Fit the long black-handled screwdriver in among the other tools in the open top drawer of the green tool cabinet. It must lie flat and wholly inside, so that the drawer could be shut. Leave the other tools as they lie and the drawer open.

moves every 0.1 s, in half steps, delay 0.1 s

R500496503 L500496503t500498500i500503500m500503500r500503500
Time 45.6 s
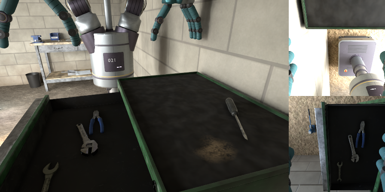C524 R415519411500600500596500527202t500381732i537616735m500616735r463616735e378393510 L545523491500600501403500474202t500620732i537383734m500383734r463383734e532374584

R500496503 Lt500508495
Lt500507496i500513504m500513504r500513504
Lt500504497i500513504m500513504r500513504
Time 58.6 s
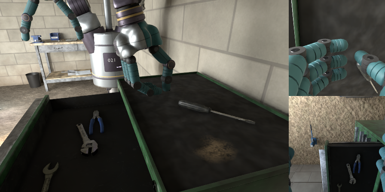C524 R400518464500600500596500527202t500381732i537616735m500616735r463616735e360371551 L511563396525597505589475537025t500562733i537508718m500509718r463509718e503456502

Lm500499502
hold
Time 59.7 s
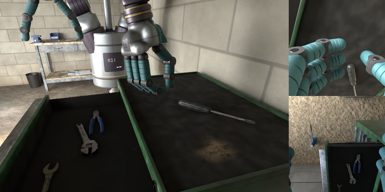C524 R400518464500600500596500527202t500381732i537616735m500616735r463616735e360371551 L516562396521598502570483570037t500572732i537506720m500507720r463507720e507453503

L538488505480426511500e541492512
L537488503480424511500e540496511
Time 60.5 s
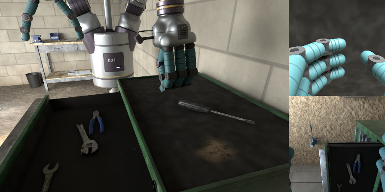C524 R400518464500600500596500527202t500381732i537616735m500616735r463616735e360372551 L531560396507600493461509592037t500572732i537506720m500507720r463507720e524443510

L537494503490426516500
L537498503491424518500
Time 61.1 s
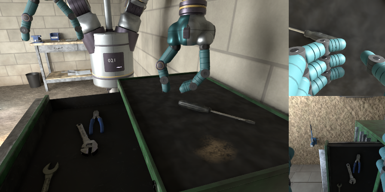C524 R400518464500600500596500527202t500381732i537616735m500616735r463616735e360372551 L544560395496599485402499519037t500572732i537506720m500507720r463507720e533440515

L535502502498426523500e527522504
L537504503499426521500e528522506
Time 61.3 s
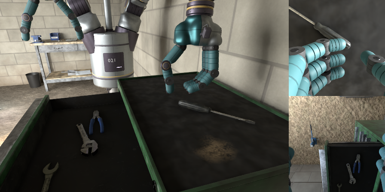C524 R400518464500600500596500527202t500381732i537616735m500616735r463616735e360372551 L547561395493598484400492498037t500572732i537506720m500507720r463507720e534441515

L539504504501426523500
L535504502501428523500
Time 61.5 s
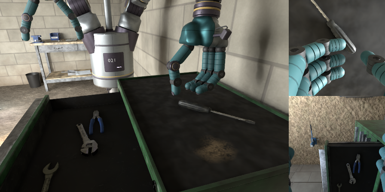C524 R400518464500600500596500527202t500381732i537616735m500616735r463616735e360371551 L552561395489597481409482462037t500572732i537506720m500507720r463507720e539442517

L534504503503432523500
L528504503502440522500
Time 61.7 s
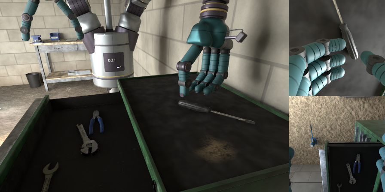C524 R400518464500600500596500527202t500381732i537616735m500616735r463616735e360371551 L555562395485597479425475439037t500572732i537506720m500507720r463507720e541444517

L523502502501456514500
L514500504502474509500
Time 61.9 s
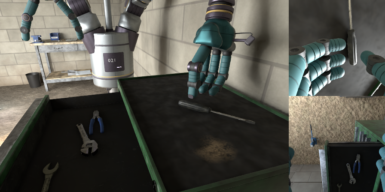C524 R400518464500600500596500527202t500381732i537616735m500616735r463616735e360371551 L558563395483596477439472426037t500572732i537506720m500507720r463507720e543445518

L503498503501488504500
hold
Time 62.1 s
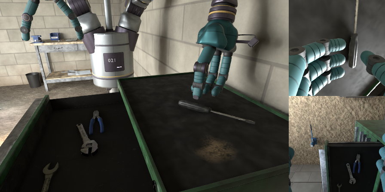C524 R400518464500600500596500527202t500381732i537616735m500616735r463616735e360371551 L559563395483596477443471423037t500572732i537506720m500507720r463507720e543445518

hold
L500494503
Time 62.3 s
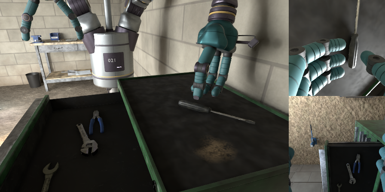C524 R400518464500600500596500527202t500381732i537616735m500616735r463616735e360371551 L559563395482596477444471422037t500572732i537506720m500507720r463507720e543445518

L500496503
hold
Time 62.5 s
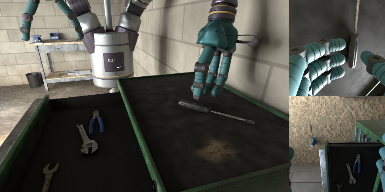C524 R400518464500600500596500527202t500381732i537616735m500616735r463616735e360371551 L559563395483596476444471423037t500572732i537506720m500507720r463507720e543445518

L497498503
L496496501
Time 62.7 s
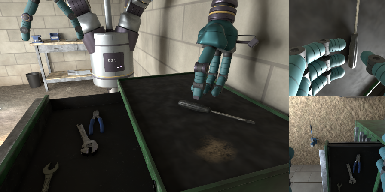C524 R400518464500600500596500527202t500381732i537616735m500616735r463616735e360371551 L559563395483596477444471423037t500572732i537506720m500507720r463507720e543445518

hold
hold
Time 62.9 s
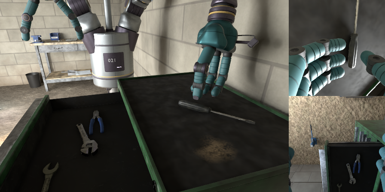C524 R400518464500600500596500527202t500381732i537616735m500616735r463616735e360371551 L558563395483596477444471423037t500572732i537506720m500507720r463507720e543445518

hold
L490508500
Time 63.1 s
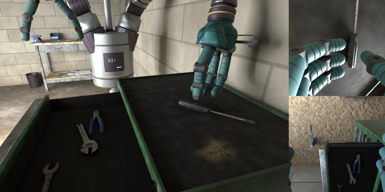C524 R400518464500600500596500527202t500381732i537616735m500616735r463616735e360371551 L558563395483596477444471423037t500572732i537506720m500507720r463507720e543445518

L481522495
L477532491
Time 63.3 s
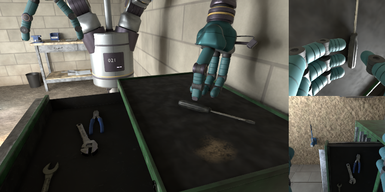C524 R400518464500600500596500527202t500381732i537616735m500616735r463616735e360371551 L556566394482596477444471423037t500572732i537506720m500507720r463507720e542447517

L481534490
L485536491
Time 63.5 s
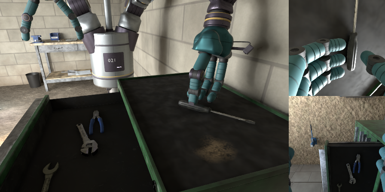C524 R400518464500600500596500527202t500381732i537616735m500616735r463616735e360371551 L554570393483596477444471423037t500572732i537506720m500507720r463507720e541450515

L489534493
L495524497
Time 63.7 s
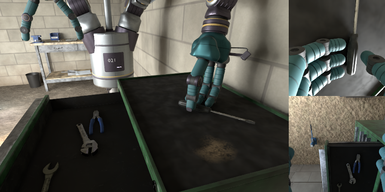C524 R400518464500600500596500527202t500381732i537616735m500616735r463616735e360371551 L553574391483596477444471423036t500572732i537508719m500508719r463507719e540453514

L497516500m500498501
L497516500i500497502m500496502r500497502
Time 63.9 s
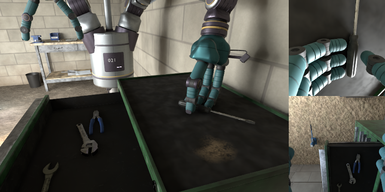C524 R400518464500600500596500527202t500381732i537616735m500616735r463616735e360371551 L553574391483596476444471423035t500572732i537508719m500509719r463508718e540454514

Li500495504m500494504r500495504
Li500494505m500492505r500494505
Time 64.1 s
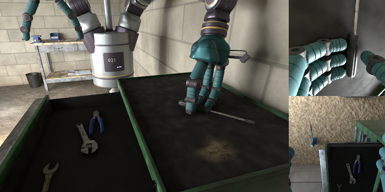C524 R400518464500600500596500527202t500381732i537616735m500616735r463616735e360372551 L553574391483596476444470423036t500572732i537508719m500508718r463508718e540454514

Li500493505m500492505r500493505
Lt500485500i500495503m500495504r500495504
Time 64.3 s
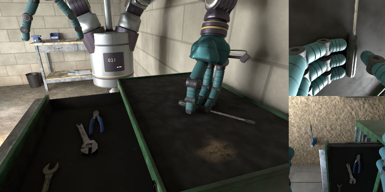C524 R400518464500600500596500527202t500381732i537616735m500616735r463616735e360372551 L553574391483595476444470423037t500572732i537507720m500507719r463507719e539454514

Lt500485501i500498501m500498502r500498502
Lt500482500i500504496m500504496r500505496
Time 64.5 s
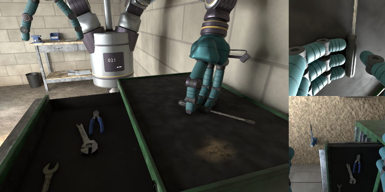C524 R400518464500600500596500527202t500381732i537616735m500616735r463616735e360372551 L552574391483595476444470423032t500567732i537507720m500506719r463507719e539454514

Lt500483499i500507494m500508494r500507494
Lt500483499i500509493m500510493r500508494
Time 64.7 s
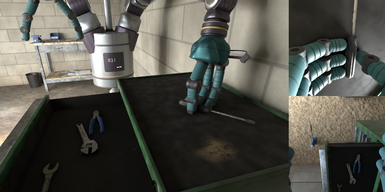C524 R400518464500600500596500527202t500381732i537616735m500616735r463616735e360372551 L552574390482595476444470423021t500558732i537508718m500508718r463509718e539454514

Lt500484499i500506495m500508494r500504496
Li500504495m500508494r500503496
